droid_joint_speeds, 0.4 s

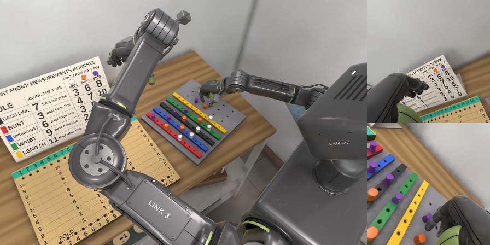R joints 22 52 -33 102 34 -61 36, 502 -319 66, 0 0 -100, 100 -1 0, 14, tips 15 26 124, 15 67 125, 7 43 72, -10 41 65, -22 40 58. L joints 106 14 -79 81 -111 93 -115, 556 2 430, 0 0 -100, -100 0 0, 96, tips 15 12 123, 21 -106 124, 4 -106 125, -13 -107 122, -28 -104 102. Torso joints 468. Base. Camera 98 374 988, 35 -48 -81, -74 -67 7

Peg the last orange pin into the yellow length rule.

[-0.02, -0.09, -0.04, -0.24, -0.05, 0.19, -0.09, 0.85, 0.000, 0.000, 0.000, 0.000, 0.000, 0.000, 0.000, 0.000, 0.000, 0.000, -0.002, 0.000, 0.001, -0.003, 0.004, 0.00, 0.00, 0.00, 0.00, 0.00, 0.00, 0.00, 0.00, 0.000, 0.000, 0.000, 0.000, 0.000, 0.000, 0.000, 0.000, 0.000, 0.000, 0.000, 0.000, 0.000, 0.000, 0.000, 0.000, 0.000, 0.000, 0.000]
